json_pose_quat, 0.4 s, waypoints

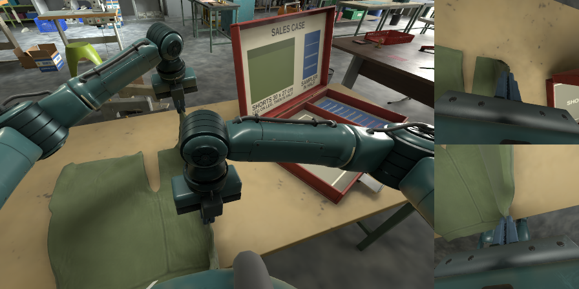R 308 57 123, 0 1 -100, 41 -91 -1, 2. L 613 194 181, 27 3 -96, 40 -91 8, 3. Base. Head 8 42. Camera 112 11 500, 74 10 -67, 14 -99 0
{"right": {"position": [0.308, 0.057, 0.123], "rotation": [0.003, -0.978, -0.207, 0.000], "gripper": 0.002}, "left": {"position": [0.613, 0.194, 0.181], "rotation": [0.013, 0.968, 0.211, 0.137], "gripper": 0.003}, "base": [0.000, 0.000, 0.000], "head": [0.139, 0.732]}

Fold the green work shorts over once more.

{"right": {"position": [0.308, 0.058, 0.123], "rotation": [0.003, -0.978, -0.208, 0.001], "gripper": 0.000}, "left": {"position": [0.612, 0.194, 0.182], "rotation": [0.014, 0.968, 0.211, 0.137], "gripper": 0.001}, "base": [-0.027, 0.053, 0.042]}
